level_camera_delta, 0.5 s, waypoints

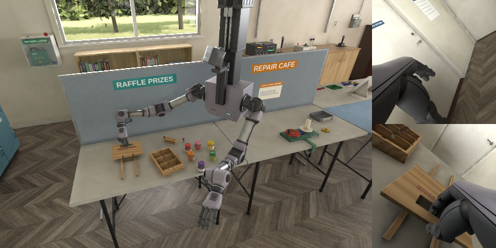R -491 966 1361, 0 100 1, 28 1 -96, 14, tips 14 34 124, 22 62 125, 5 63 125, -12 41 58, -27 38 53. L 80 920 647, -12 90 -42, 49 42 76, 96, tips 15 12 123, 26 -105 124, 5 -106 125, -16 -106 122, -40 -102 103. Base. Camera 1789, -1 50 86, 100 2 0

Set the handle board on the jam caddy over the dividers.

R500495500499500500487t506531486i499482493m500484492r500501498l500501499 L500500500 B500500500
